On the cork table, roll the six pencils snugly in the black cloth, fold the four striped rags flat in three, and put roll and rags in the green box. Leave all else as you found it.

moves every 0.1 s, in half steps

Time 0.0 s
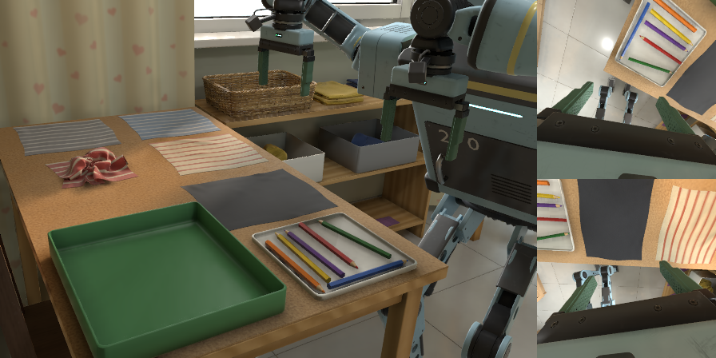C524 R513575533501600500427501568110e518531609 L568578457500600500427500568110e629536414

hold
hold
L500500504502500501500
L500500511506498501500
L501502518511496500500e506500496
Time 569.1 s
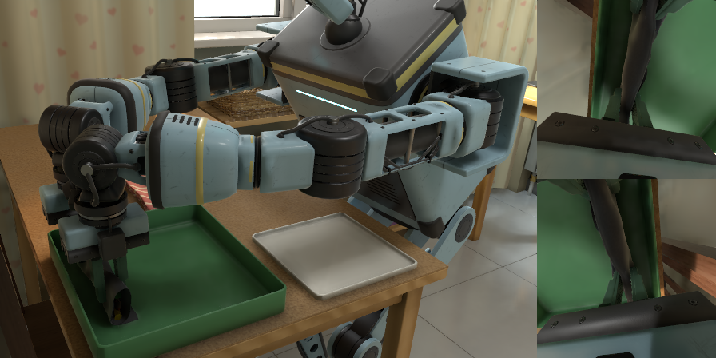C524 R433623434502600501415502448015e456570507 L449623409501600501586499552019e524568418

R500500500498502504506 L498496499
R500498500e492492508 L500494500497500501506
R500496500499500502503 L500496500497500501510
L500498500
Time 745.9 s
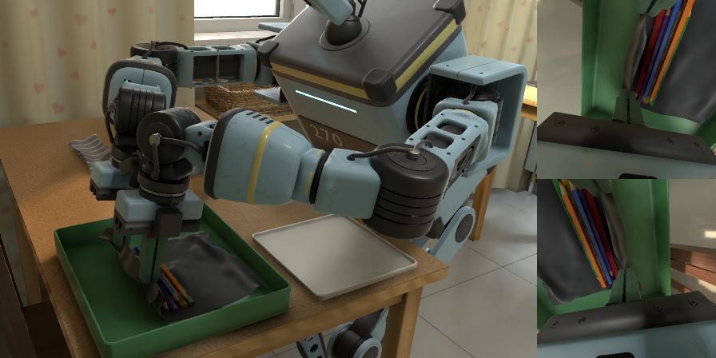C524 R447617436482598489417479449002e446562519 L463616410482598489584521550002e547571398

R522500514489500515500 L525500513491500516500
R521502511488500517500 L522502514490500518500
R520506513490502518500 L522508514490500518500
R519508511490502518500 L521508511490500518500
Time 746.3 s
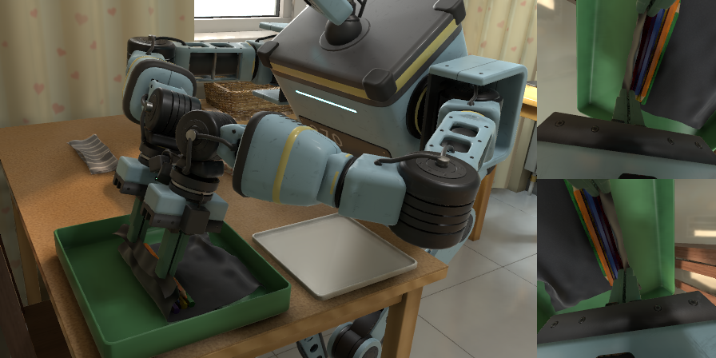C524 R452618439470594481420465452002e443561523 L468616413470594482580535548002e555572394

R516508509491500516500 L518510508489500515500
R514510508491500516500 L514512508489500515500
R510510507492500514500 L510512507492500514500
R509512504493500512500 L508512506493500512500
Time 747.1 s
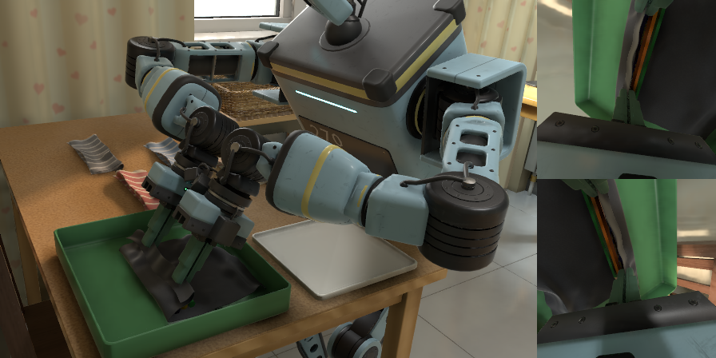C524 R456621442454584471428445457002e443561523 L473620416454584471572555543002e563577391

R502502501e500498500
hold
hold
hold
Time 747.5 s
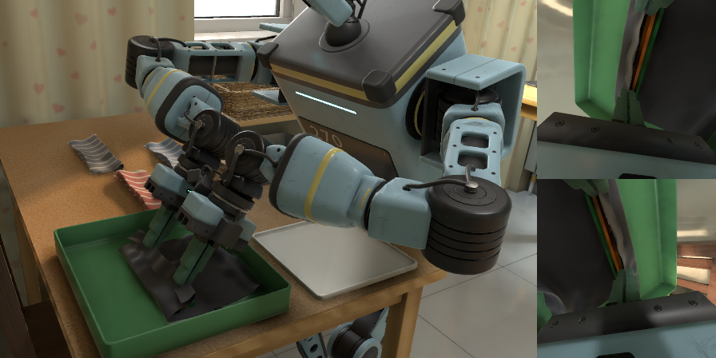C524 R456622442452582470430443457002e443561523 L473621416452582470570557543002e564578390

hold
hold
R502500501 L501500503
R505498504 L503500503
R507498505 L505500502
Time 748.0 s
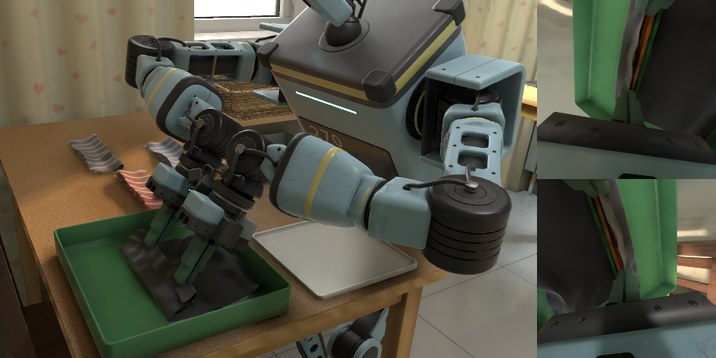C524 R457622443452582470430443457002e443561523 L473621417452582470570557543002e564578390

R505498504 L505498502
hold
R502500501
hold
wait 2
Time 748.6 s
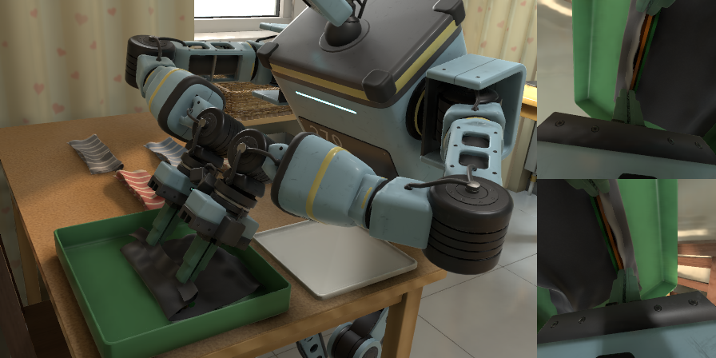C524 R458621443452582470430443457002e443561523 L474621417452582470570557543002e564578390

R498498499500500500510 L498500499500500500510
R496498498500500500508 L496498498499500502508
R495498498 L496498498
R496498498500500500503 L497498497500500500511
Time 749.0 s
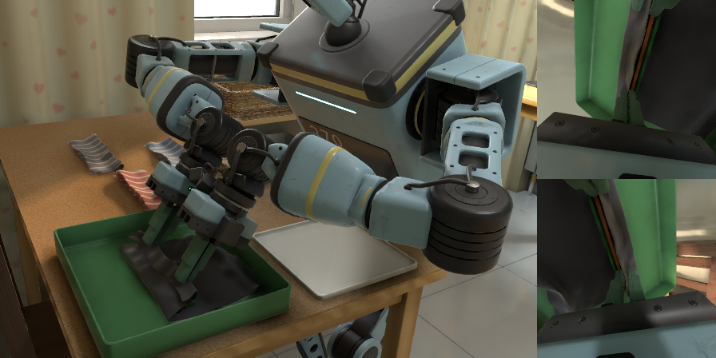C524 R457621443452582470430443457010e443561523 L473620417451582470570557543006e564578390

hold
R499500497501500498503 L498500499500500500504
R498500499502500496500 L499500502501500498500
R500500500505500493504 L500500500502500495503
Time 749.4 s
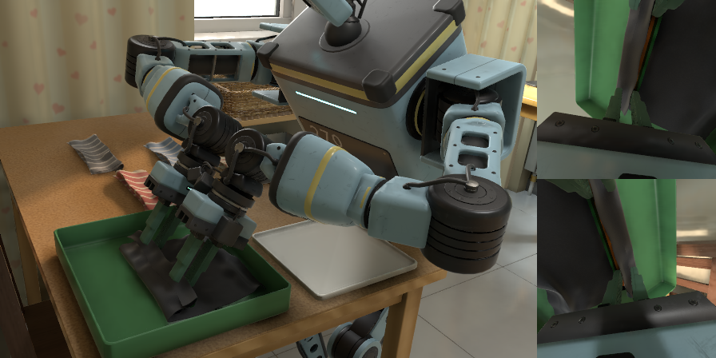C524 R457621442453583471429445457020e443561523 L473620416452583471571556543020e564577390

R500500500507500490500 L500500500507500490500
R502500501508500486503 L502500501509500484504
R502500501510500482500 L502500501511500481500e485484504
R502500501511500479504 L502500501511500481503
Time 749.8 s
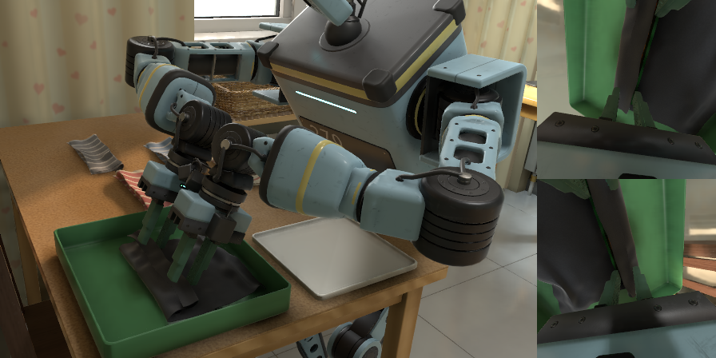C524 R457621442463590477423457454027e443561524 L473620416462590477577544546027e561575391

R502500501511500479500 L502500501513500480500
R502502501513498480504 L502500501513500480504
R500500500512498481500 L502498501511500481500
R502500501510500482505 L501500503510500482506
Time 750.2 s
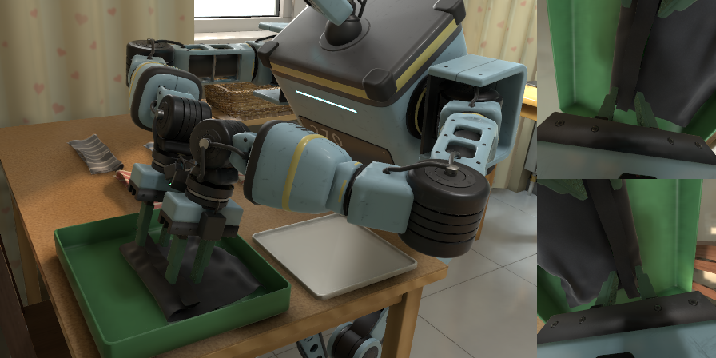C524 R457621443477596486418473450036e443563523 L474620417476596485582528550037e557574393

R504500502508500486500 L504500502509500484500
R505500502507500488507 L505502502508500486507
R505502502508500486500 L505502502507500488500
R505502504508500486506 L505502504507500488506
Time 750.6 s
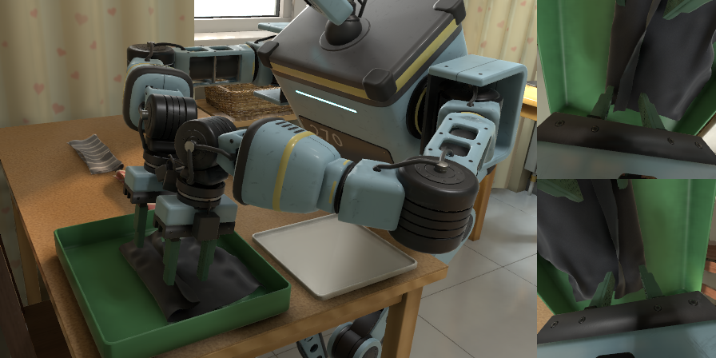C524 R458621443487599492416485449049e443564522 L475621417486599491584517551050e554573394

R505504504507500488500e502502495 L505504504507500488500
R505504504506500492503 L505504504507500490500
R504502502503500493500 L504502502505500493500
R504500502502500495500 L502500501502500495500e497492503
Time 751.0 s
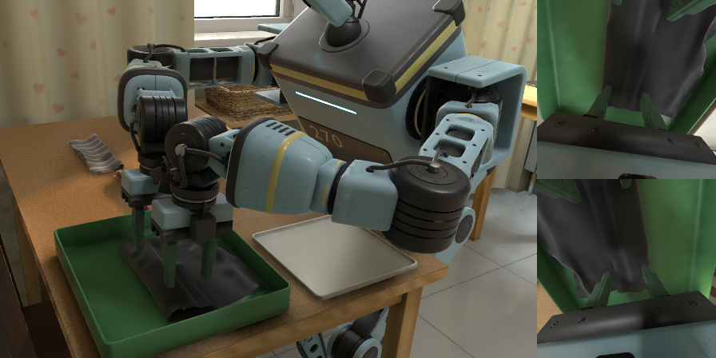C524 R459622444494600495415492448052e444565522 L475621418492600496585509551050e552574395

L502502501
L500500500500500500503
L502502501500500500500
hold
L500500500
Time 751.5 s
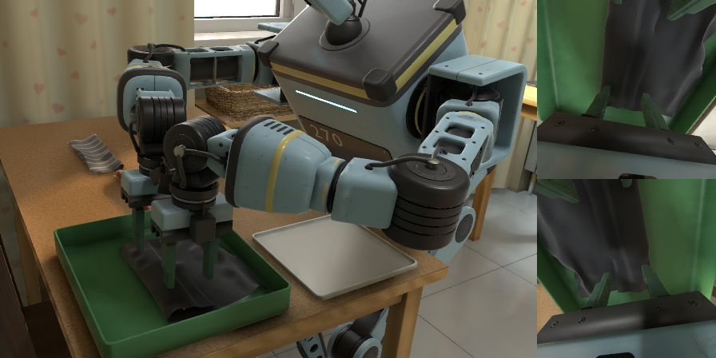C524 R459622444494600496415493448052e444565521 L476621418493600496585508552053e552573395

hold
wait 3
R508496506500500500496 L509496504500500500496
R519490511500500500493 L518492510500500500492
R524490515 L523490512
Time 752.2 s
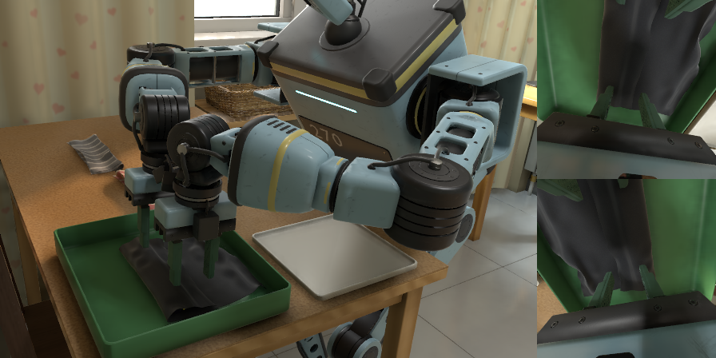C524 R461621445494600496415493448045e444564522 L477621419494600496585508552045e553573395

R524494515500500500496 L522492514500500500497
R526498516501500498500 L523498517501500498500
R527500518502500496497 L527500518502500496497
R531502520504500495500 L532502521502500495500
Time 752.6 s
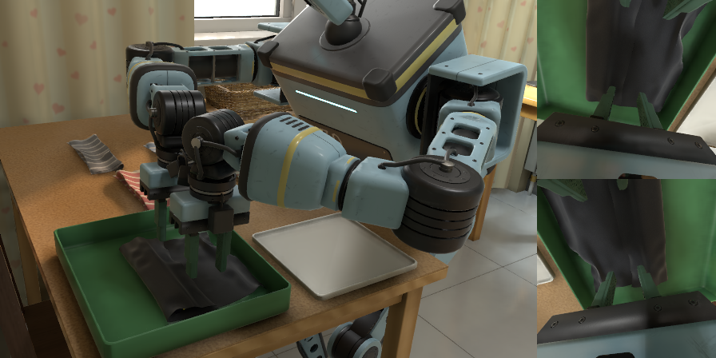C524 R467620449495600496415494448038e443564524 L483620423494600496585507551039e555573393

R531502520505500493500 L532504523505500493500
R528504516505500493500 L528504521505500493500
R523506517 L526506516502500495500
R522508514501500498500e499500502 L520508513
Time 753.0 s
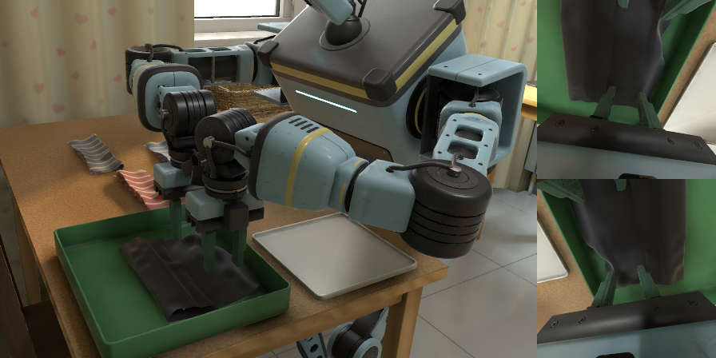C524 R473621453499600499415499448038e442566524 L489621427499600499586502552039e558574392

R517512512e499500502 L518512510501500498497
R512516507e500504500 L514516508500500500497
R510518507 L510520507
R505516502 L503516503
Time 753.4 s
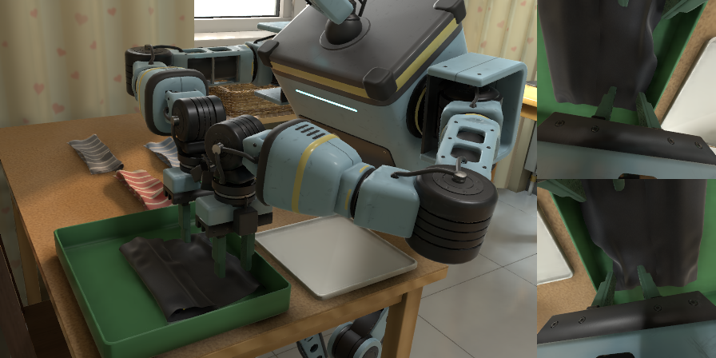C524 R476624455499600499415499448038e442566524 L492624429499600499586501552036e559575392

R500514500 L500512500
R500512500 L500510500
R500512500 L500510500
R500510500 L500510500
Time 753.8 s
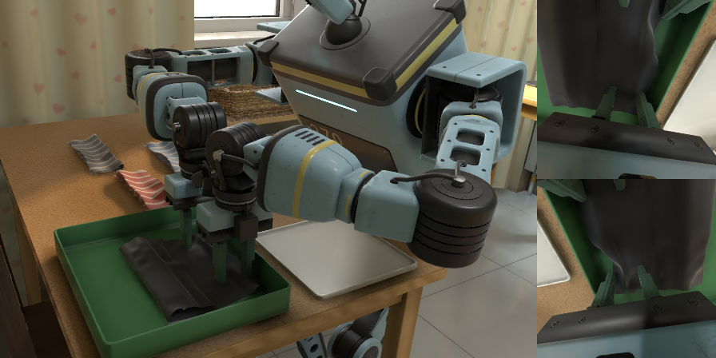C524 R476627455499600499415499448038e442568524 L492626429499600499586502552036e559577392

R500508500 L500510500
R500506500
hold
hold
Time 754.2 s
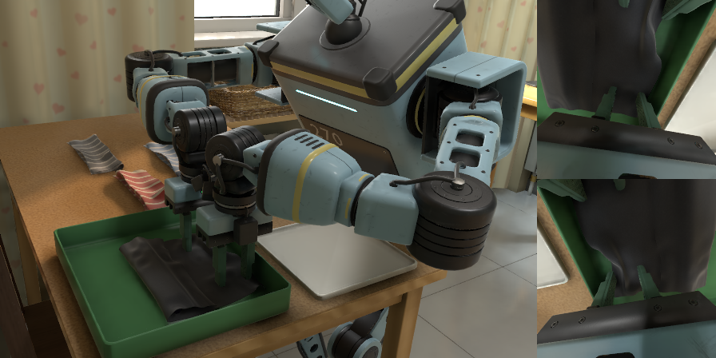C524 R476628455499600499415499448038e442569524 L492628429499600499586502552036e560577392

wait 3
R500502500 L500504500
R500506500 L500508500
R500510500 L500508500
R500508500500500500497 L500508500
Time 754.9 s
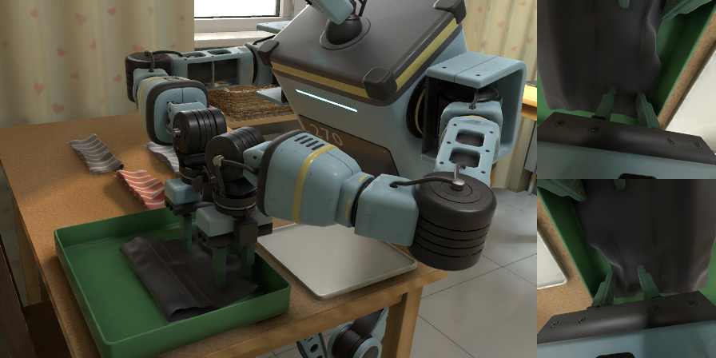C524 R476629455499600499415499448038e442569524 L492628429499600499586502552036e560578392

R500508500
L500506500
R498506499
L500506500500500500500
R498506499500500500500
hold
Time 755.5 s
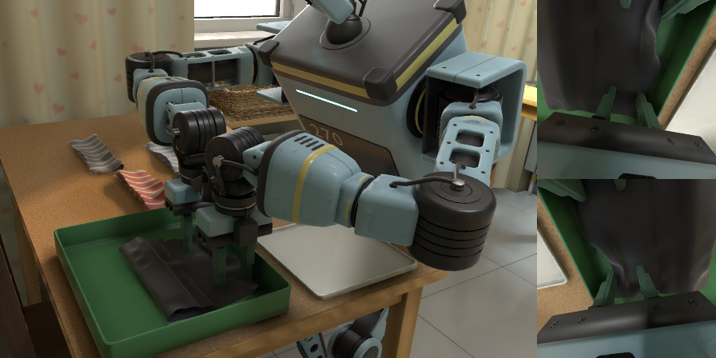C524 R476629455500600499415500448035e442569524 L492628429499600499586501552036e560578392

hold
hold
hold
hold
L500506500501500498500
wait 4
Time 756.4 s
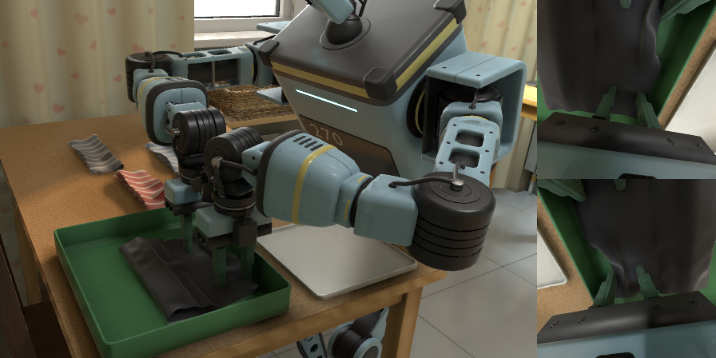C524 R476629455500600500415500448035e442569524 L492628429500600499586500552036e559578392

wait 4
R500504500500500500497 L500506500500500500497
hold
R498506499
hold
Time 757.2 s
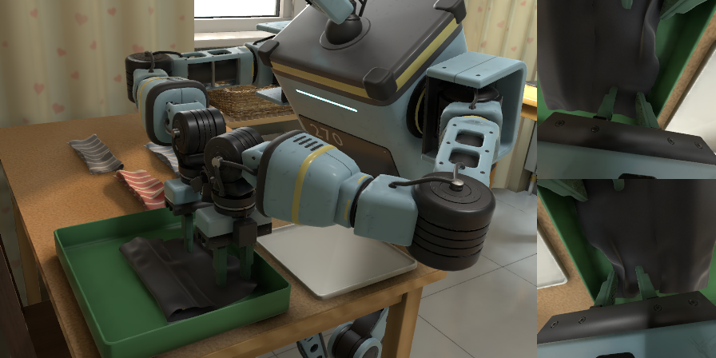C524 R476629455500600500415500448033e442569524 L492628429500600499586501552033e559578392

R500506500500500500496 L501506498500500500496
hold
hold
hold
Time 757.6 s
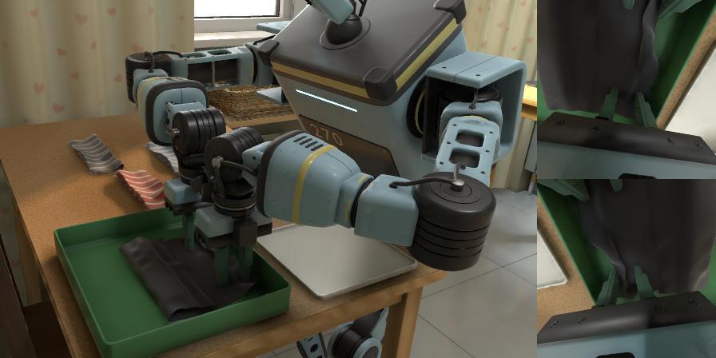C524 R476629455500600500414500448029e442569524 L492628429500600500586501552029e559578392

R500506500500500500497 L500506500500500500496
R498506499500500500497
R498506499500500500497
hold
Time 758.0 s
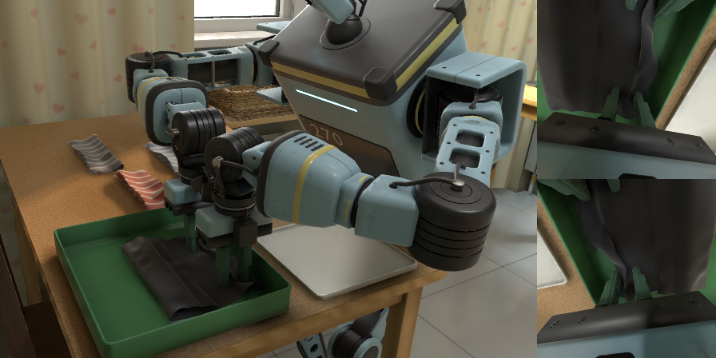C524 R476629455500600500414500448023e442569524 L492628429500600500586501552025e560578392

hold
hold
R500506500499500502497 L500506500501500498496
R500506500499500502496
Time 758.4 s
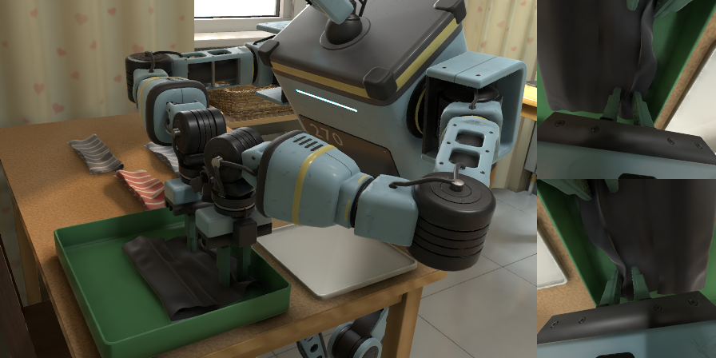C524 R476629455500600499414499448020e442569524 L492628429500600500586500552022e559578392

hold
hold
R498506499500500500497 L501506498500500500496
R498506499500500500508
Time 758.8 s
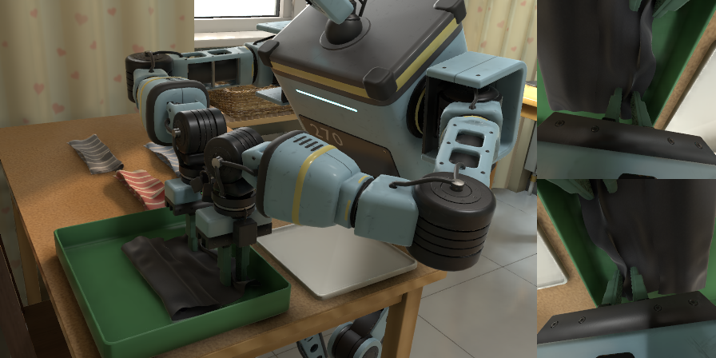C524 R476629455500600499414499448016e442569524 L492628429500600500586500552018e559578392

hold
hold
R500506500500500500496 L500506500500500500496
hold
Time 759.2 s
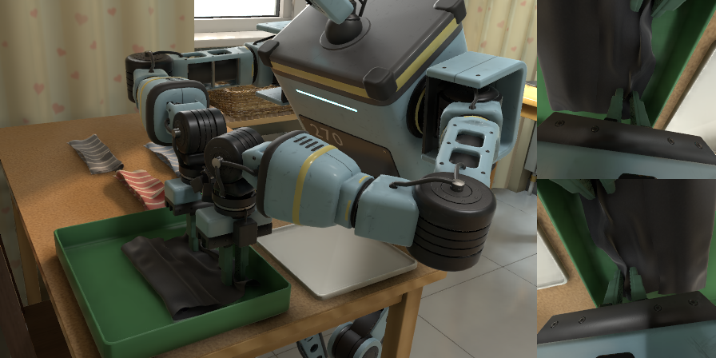C524 R476629455500600499414499448013e442569524 L492628429500600500586500552014e560578392

hold
hold
R500508500500500500493 L500506500498500499493
R500506500500500500493 L500506500500500500493
R500506500500500500495 L501506498500500500495
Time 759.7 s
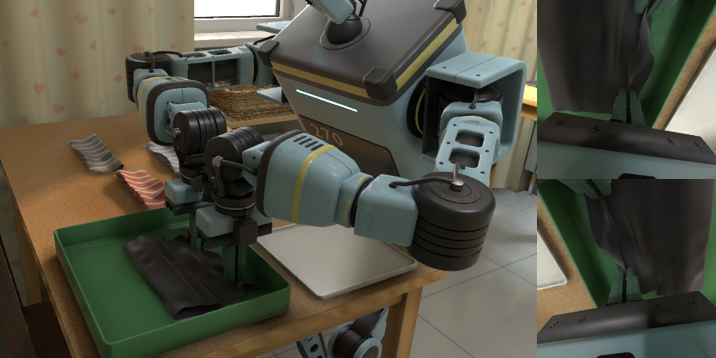C524 R476629455499600499414499448004e442569524 L492628429500600499586501552004e559578392

hold
hold
hold
hold
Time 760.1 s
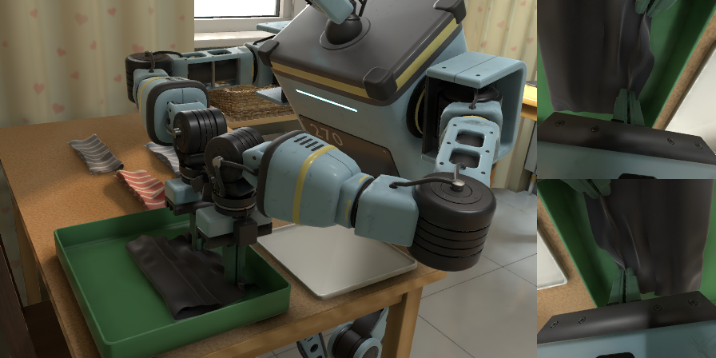C524 R476629455499600499414499448002e442569524 L492628429499600500586501552002e560578392

hold
hold
hold
hold
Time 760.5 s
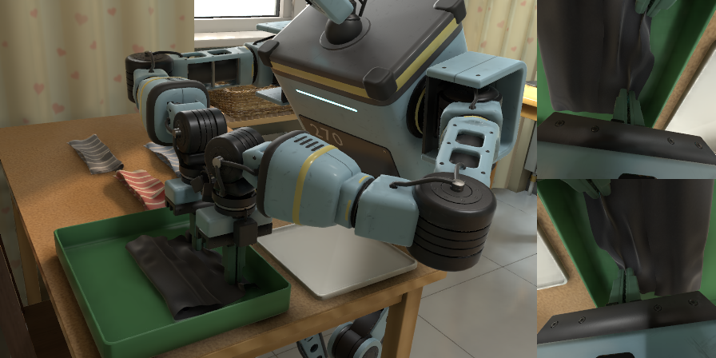C524 R476629455499600499414499448002e442569524 L492628429499600500586501552002e560578392

hold
R497500501501500498500 L501500498501500498500
R497494501 L501492498
R498486499 L498486499
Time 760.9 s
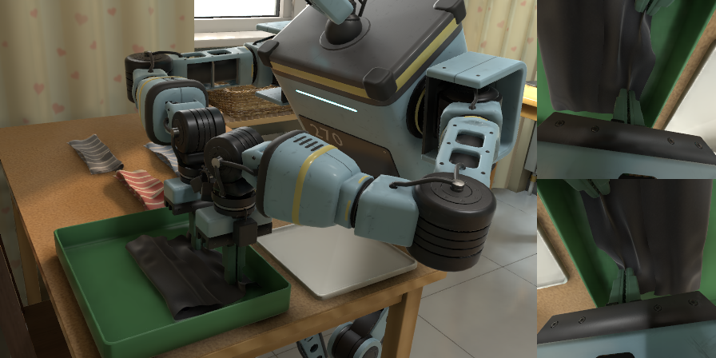C524 R476628455500600499415500448002e442569525 L492628429500600500586500552002e560578392

R500480500503500499500 L498480499
R498480499 L496480498501500498500
R495480498 L495480498
R493478497 L495478498
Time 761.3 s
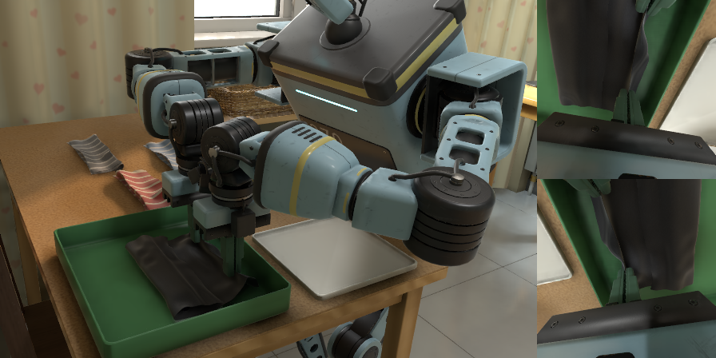C524 R476624454501600500415501448002e442567524 L492623428501600500586499552002e558576392

R493476495501500498500 L493476495501500498500
R492478494 L492478494
R490480493501500498500 L490480493501500498500
R490482493501500498500 L490480493501500498500
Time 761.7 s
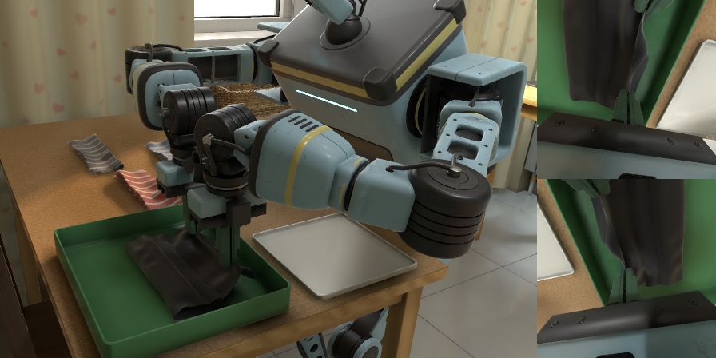C524 R474620453502600501415502448002e442565524 L490619428502600501586498552002e557574393

R490482493501500498500 L488480493501500498500
R488484493501500498500 L486482492501500498500
R485484494502500496500 L486484492502500496500
R484486491 L486486492502500496500
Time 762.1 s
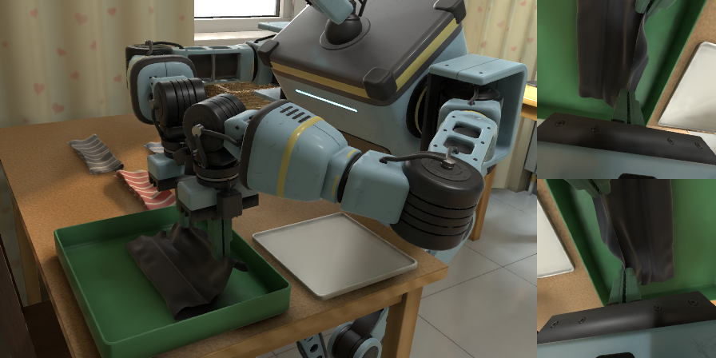C524 R471616452504600501415504448002e443564524 L487614426504600502586496552002e554571394

R484486491503500497500 L484486491502500496500
R482488490503500497500 L482486490
R481488489502500496500 L481488489502500496500
R479490489502500496500 L479490489502500496500
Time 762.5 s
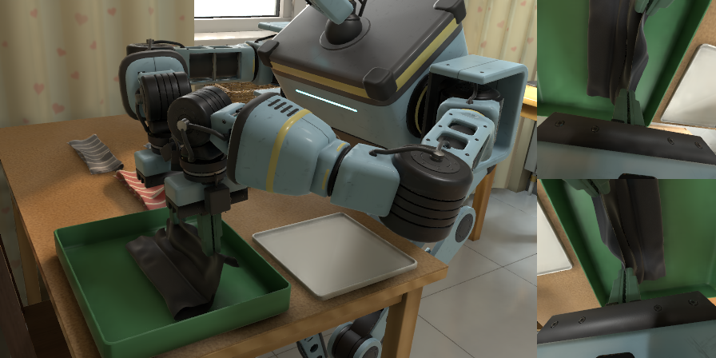C524 R468613450506600503415507448002e444563522 L484612424506600503585493552002e551570396

R478490486502500496500 L478490486502500496500
R478492486502500496500 L478492486502500496500e483486510
R478494486503500497500 L478494486502500496500e480478511
R476498485504500495500 L474498484502500495500e477476514
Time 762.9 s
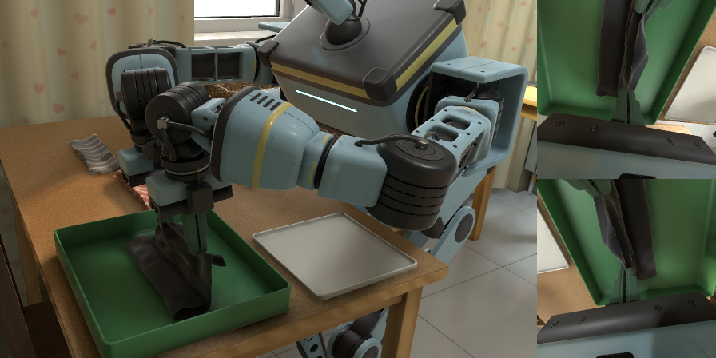C524 R463611446509599505415511448002e445563520 L478610421509599505585489551002e546567398

R474502484502500495500 L472502484504500495500e473484517
R472504484502500495500 L472504484504500495500
R472504484502500495500 L472504484502500495500
R479506489504500495500 L480506487502500495500
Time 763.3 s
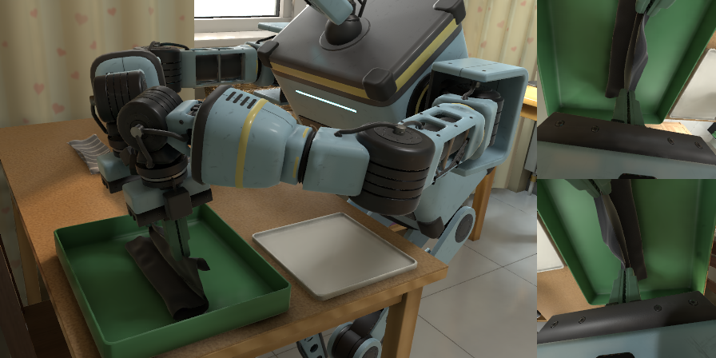C524 R457611443514599507416516449002e448563516 L472610417514599508585484551002e540565402

R485504494503500497500 L484504491502500496500
R493502495
hold
hold
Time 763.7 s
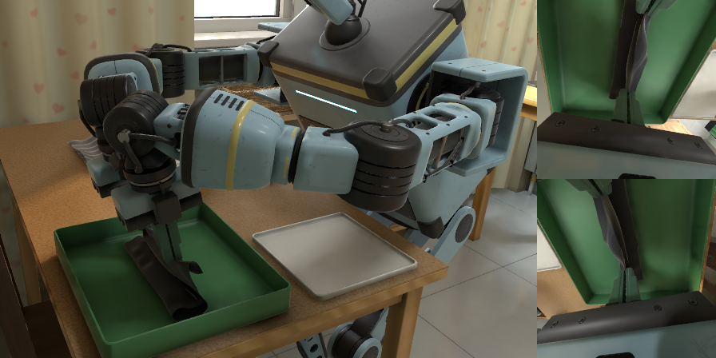C524 R455612442515598509416518449002e450564514 L470611416515598509584482551002e538565404

hold
hold
R491506496502500496500 L492506494503500497500
R482512490502500495500 L482510490504500495500
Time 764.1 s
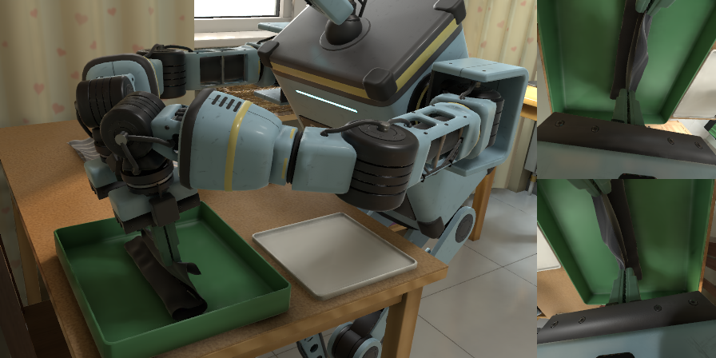C524 R454613441517598510416519449002e450564513 L469611415517598510584481550002e537565405

R481516488502500495500 L479514489502500495500
R484514491502500496500 L482514490502500496500
R488514493 L488514493502500496500
R488514493503500499500 L490516493
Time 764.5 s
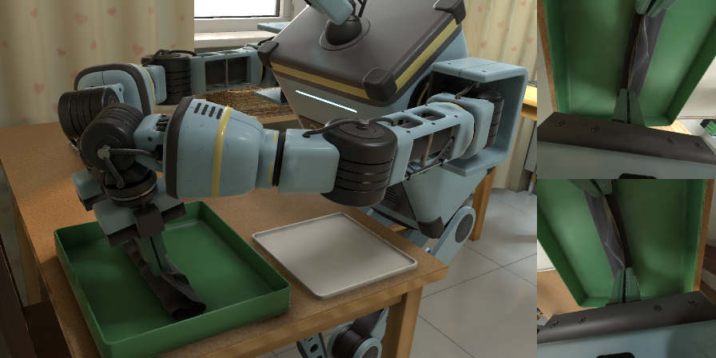C524 R450616439519598511417522449002e454566509 L466614413520597511584477550002e532566409

R490514493 L492516494501500498500
R493514497501500498500 L492516494
R495516498501500498500 L493514497501500498500
R495516498501500498500 L495514498
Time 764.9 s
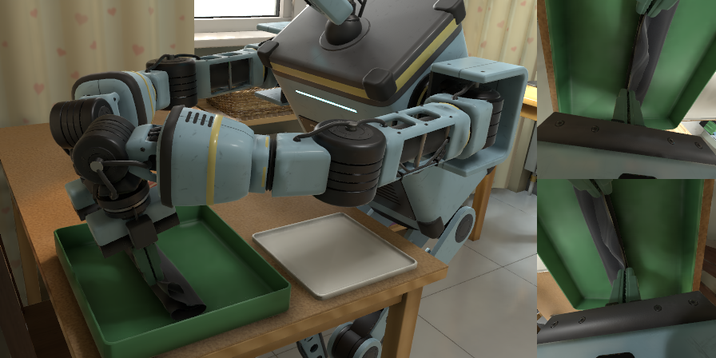C524 R449618438521597512417524450002e457567506 L464617412521597512583476550002e529568412

R495516496 L497516497501500498500
R497514497501500498500 L497516497
R498514499 L498516499
R500516500 L497516501
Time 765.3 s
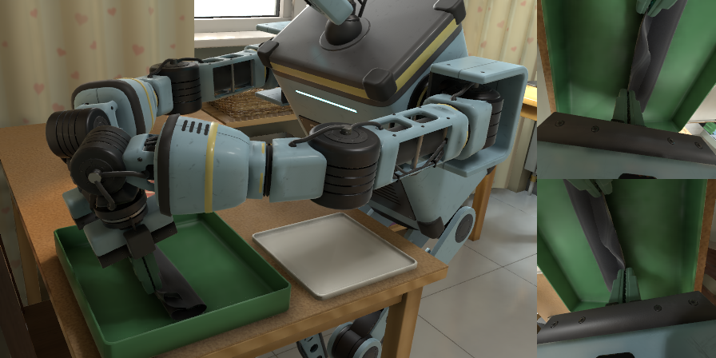C524 R448622437522597512417525449002e459569505 L464621411521597512583475550002e528569413

R500514500 L500514500
R500510500 L500510500
R500506500
hold
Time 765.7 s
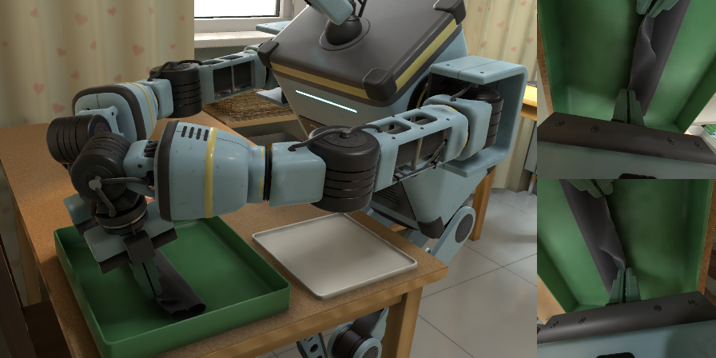C524 R448624438522597512417525450002e459570505 L463623412521597512583475550002e528571414

L500500500
hold
hold
R498496499500500500510 L500498500500500500510
